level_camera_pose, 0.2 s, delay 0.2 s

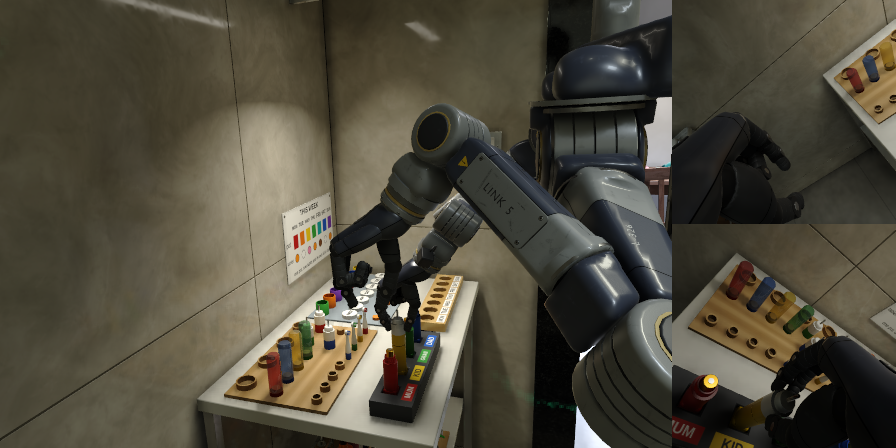R 98 410 868, 0 100 -1, -88 0 47, 19, tips 15 29 124, 23 64 125, 5 63 125, -10 42 56, -22 41 51. L 26 243 594, 0 100 0, 93 0 -37, 14, tips 15 -27 124, 15 -67 126, 6 -44 74, -10 -40 66, -21 -39 60. Base. Camera 545, -1 23 97, 100 6 0
R524603467500600499412500547019t500500500i500500500m500500500r500500500l500500500 L507561398500600500593500463014t500500500i500500500m500500500r500500500l500500500 B500500500

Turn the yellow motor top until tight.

R525603467500600500414500551005t504527490i498486495m500487494l501499501 L507561399500600500593500463014t500501500
